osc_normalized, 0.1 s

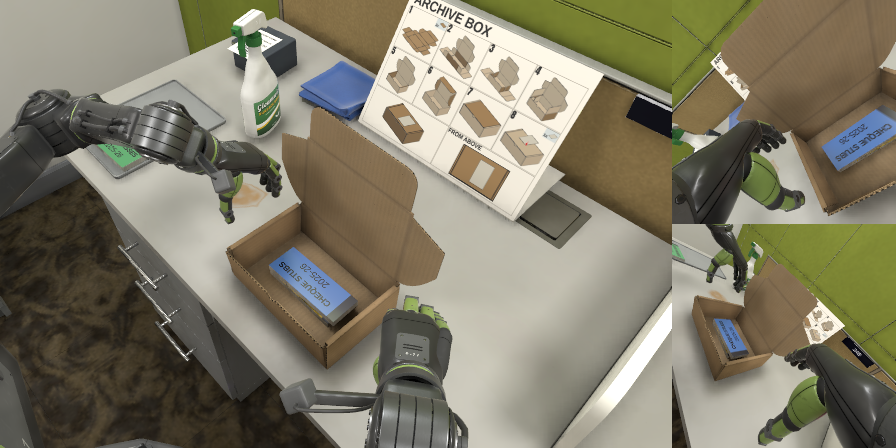R 505 -190 173, 17 18 -97, 68 69 25, 96, tips 15 -12 123, 21 106 124, 4 106 126, -13 107 122, -28 104 102. L 498 172 137, 1 0 -100, -99 -16 -1, 74, tips 15 -2 124, 21 -91 126, 4 -92 126, -13 -92 122, -27 -93 107. Base. Camera 273 -398 781, 37 54 -76, 83 -56 1

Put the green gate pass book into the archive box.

[0.000, 0.000, 0.000, 0.000, 0.000, 0.000, -1.00, 0.000, 0.000, 0.000, 0.000, 0.000, 0.000, 0.000, 0.000, 0.000, 0.000, 0.000, 0.000, 0.000, 0.000, 0.000, -0.046, 0.144, 0.004, 0.000, 0.000, 0.000, -0.56, 0.000, 0.000, 0.000, 0.000, 0.000, 0.000, 0.000, 0.000, 0.000, 0.000, 0.000, 0.000, 0.000, 0.000, 0.000, 0.000, 0.000, 0.000]
